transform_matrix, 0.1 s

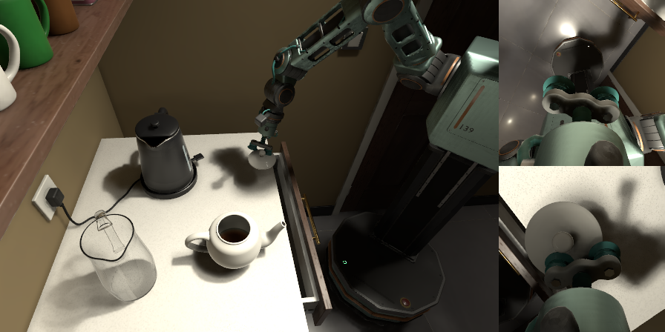R 480 -518 1022, 37 -1 -93, 40 -90 17, 0. L 380 -49 1409, 2 -8 -100, -46 -89 6, 40. Camera 1023 -141 1633, -55 -42 -72, -63 77 3
right matrix: 0.836 0.403 0.372 0.480 0.437 -0.899 -0.009 -0.518 0.331 0.170 -0.928 1.022; gripper: 0.000
left matrix: 0.890 -0.456 0.025 0.380 -0.453 -0.888 -0.075 -0.049 0.057 0.056 -0.997 1.409; gripper: 0.040

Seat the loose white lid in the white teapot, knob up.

right matrix: 0.791 0.468 0.394 0.511 0.508 -0.861 0.002 -0.492 0.340 0.198 -0.919 1.053
left matrix: 0.889 -0.456 0.025 0.380 -0.453 -0.888 -0.076 -0.049 0.057 0.056 -0.997 1.410
